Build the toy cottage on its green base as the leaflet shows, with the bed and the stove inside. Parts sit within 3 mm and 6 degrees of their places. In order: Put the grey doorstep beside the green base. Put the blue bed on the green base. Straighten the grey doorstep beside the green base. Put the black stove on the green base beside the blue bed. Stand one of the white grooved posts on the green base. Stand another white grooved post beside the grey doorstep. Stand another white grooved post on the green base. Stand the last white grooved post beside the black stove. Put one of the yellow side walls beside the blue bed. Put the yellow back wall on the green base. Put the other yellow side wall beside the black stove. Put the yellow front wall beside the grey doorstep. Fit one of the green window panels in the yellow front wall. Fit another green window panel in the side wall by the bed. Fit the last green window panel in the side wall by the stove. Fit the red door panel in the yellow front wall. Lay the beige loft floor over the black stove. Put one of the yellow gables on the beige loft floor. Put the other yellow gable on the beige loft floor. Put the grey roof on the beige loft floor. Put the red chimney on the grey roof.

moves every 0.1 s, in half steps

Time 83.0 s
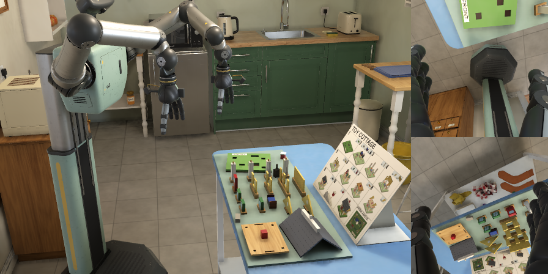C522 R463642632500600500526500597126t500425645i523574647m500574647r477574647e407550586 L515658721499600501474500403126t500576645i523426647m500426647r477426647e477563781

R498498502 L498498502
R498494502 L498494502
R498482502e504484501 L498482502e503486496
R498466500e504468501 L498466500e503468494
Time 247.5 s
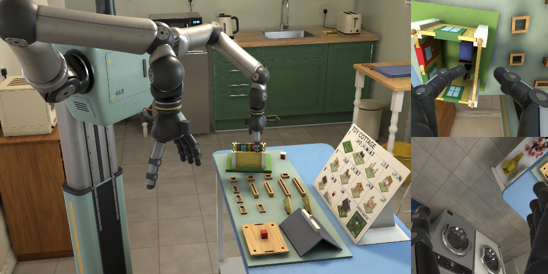C522 R476617489500600501557500582126t500425645i523574647m500574647r477574647e403528482 L548694689500600509494509401036t500528645i523400631m500474646r477400631e503579725

L491492379500496500500i500497497r500497497
L489494379500496500500
L489496377498494500500
L491498377e576514429
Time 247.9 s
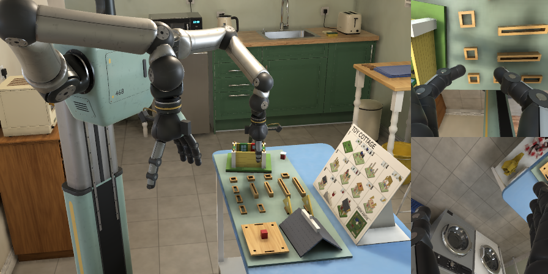C522 R476617489500600500557500582126t500425645i523574647m500574647r477574647e403528482 L547693663500600508497508400036t500528645i523400631m500474646r477398629e517582714

L493500377500496502500e580508415
L491500377500494500500
L489502377498494500500
L488504381498496500500
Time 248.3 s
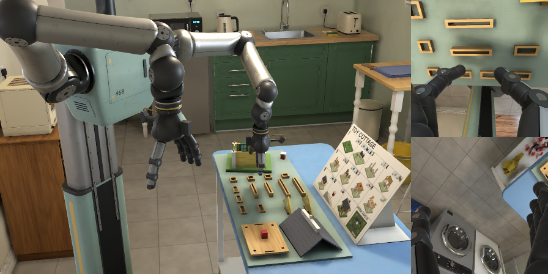C522 R476617489500600501557500582126t500425645i523574647m500574647r477574647e403528482 L546694636500600508501508400036t500528645i523400631m500474646r477398629e533585695

L491504379498496500500
L491506379500494500500
L491508379500494500500e537514380
L491510377498496500500e528514377
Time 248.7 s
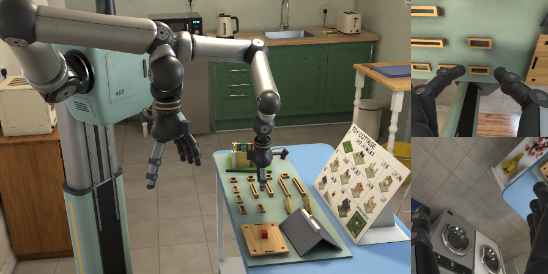C522 R476617489500600500557500582126t500425645i523574647m500574647r477574647e403528482 L544696609499600508505508400036t500528645i523400631m500474646r477398629e543588670

L493512379498496500500
L491514379498496500500
L490516381498496500500
L492520385498496500500
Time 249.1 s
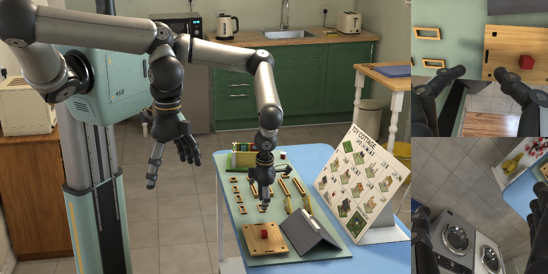C522 R476617489500600501557500582126t500425645i523574647m500574647r477574647e403528482 L543700582499600507508507401036t500528645i523400631m500474646r477398629e545593645

L491524393498494500500
L494528412
L496528435
L495526465
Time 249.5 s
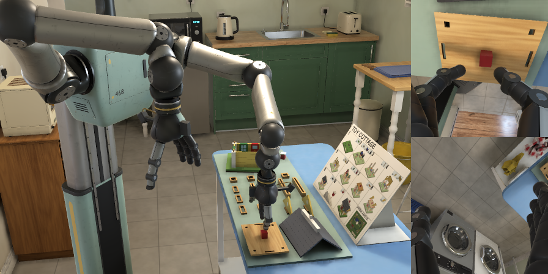C522 R476617488500600501557500582126t500425645i523574647m500574647r477574647e403528482 L542706564498600507510507401036t500528645i523400631m500474646r477398629e540598625

L498520488498498498500
L500510500
hold
hold
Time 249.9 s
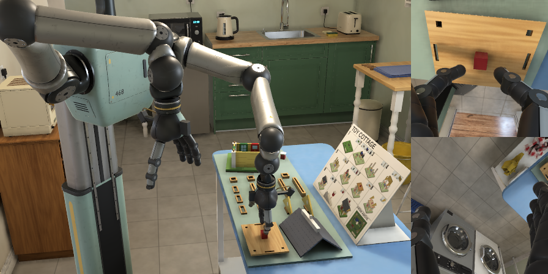C522 R476617489500600501557500582126t500425645i523574647m500574647r477574647e403528482 L542709564499600506511507401036t500528645i523400631m500474646r477398629e539600623

hold
hold
hold
L499498504
hold
